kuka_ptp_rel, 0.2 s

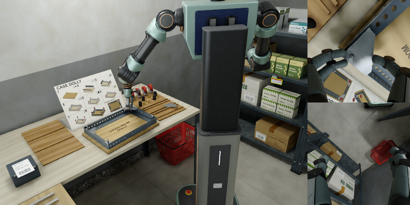R joints 20 10 90 10 -109 -90, 514 -300 221, 0 0 -100, 0 100 0, 126, tips 0 -75 146, 12 74 147, -12 74 147. L joints -11 40 80 41 -71 -11, 343 498 62, 0 0 -100, -100 8 0, 48, tips 0 35 132, 12 -33 131, -12 -29 131. Torso joints 917. Base. Camera -1214 288 895, 89 2 -46, 0 -100 -6

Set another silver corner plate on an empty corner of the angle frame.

R: PTP_REL {A1 0.03, A2 0.00, A3 -0.06, A4 0.00, A5 0.02, A6 -0.01}
L: PTP_REL {A1 0.58, A2 -0.34, A3 -0.14, A4 -0.35, A5 -0.48, A6 2.96}
L: GRIP(47.0)
L: SET_thumb({thumb_x 0.0, thumb_y 1.5, thumb_z 0.8})
L: SET_index({index_x 0.0, index_y -2.4, index_z 2.5})
L: SET_middle({middle_x 0.0, middle_y -3.9, middle_z 3.4})
